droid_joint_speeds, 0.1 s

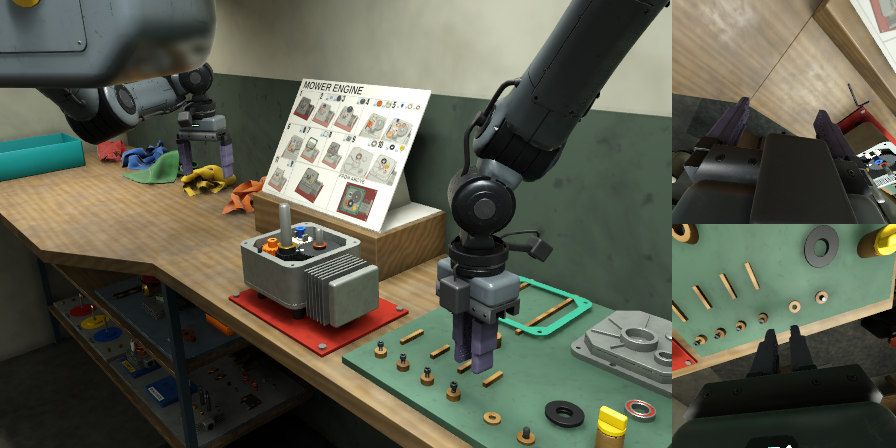R joints 64 95 -126 126 -33 -29 -37, 142 -428 104, -1 -1 -100, -63 -78 1, 20. L joints 40 -7 25 59 -78 -111 61, 590 229 193, 0 0 -100, 0 -100 0, 94. Torso joints 657. Base. Camera -512 -499 521, 88 34 -34, 34 -94 -4

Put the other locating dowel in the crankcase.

[-0.45, 0.10, 0.02, -0.52, 0.59, 0.47, -0.55, 0.79, 0.00, 0.05, -0.07, -0.04, 0.00, 0.08, 0.03, 0.00, 0.012, 0.000, 0.000, 0.00]
